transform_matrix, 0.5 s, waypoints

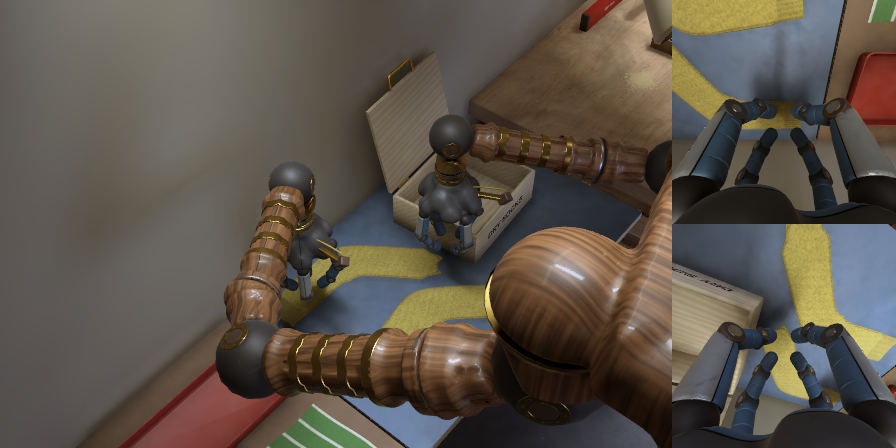R 575 -221 124, -1 0 -100, 32 95 0, 36, tips 0 -28 179, 27 0 179, 0 27 179, -27 0 179. L 716 54 125, 0 0 -100, -73 68 0, 36, tips 0 28 179, 28 0 179, 0 -28 178, -28 0 179. Base. Camera -127 717 1471, 50 -45 -74, -72 -69 -7
right matrix: -0.947 0.322 -0.010 0.575 0.322 0.947 -0.002 -0.221 0.009 -0.005 -1.000 0.124; gripper: 0.036; thumb: 0.000 -0.028 0.179; index: 0.027 0.000 0.179; middle: 0.000 0.027 0.179; ring: -0.027 0.000 0.179
left matrix: -0.679 -0.734 -0.005 0.716 -0.734 0.679 0.002 0.054 0.002 0.004 -1.000 0.125; gripper: 0.036; thumb: 0.000 0.028 0.179; index: 0.028 0.000 0.179; middle: 0.000 -0.028 0.178; ring: -0.028 0.000 0.179
base: 0.000 0.000 0.000

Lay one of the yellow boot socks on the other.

right matrix: -0.812 0.584 -0.004 0.625 0.584 0.812 -0.002 -0.201 0.002 -0.004 -1.000 0.064
left matrix: -0.681 -0.733 0.004 0.759 -0.733 0.681 -0.002 0.068 -0.001 -0.004 -1.000 0.065; middle: 0.000 -0.028 0.179
